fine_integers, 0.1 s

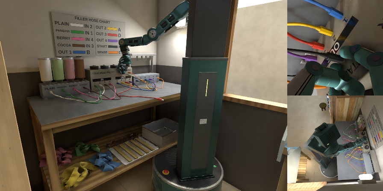R 372 458 133, 32 19 -93, 80 46 38, 28, tips 0 29 106, 14 8 153, -18 10 151. Base. Camera -1029 521 298, 95 -17 -25, -17 -99 1
37205,45809,13332,14547,25205,4962,2757,0,2928,10607,1439,831,15310,-1764,1018,15097,0,0,0

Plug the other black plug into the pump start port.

37457,45860,13396,14574,25159,4944,3435,0,2934,10600,1798,986,15314,-2522,1473,15404,-16,0,6
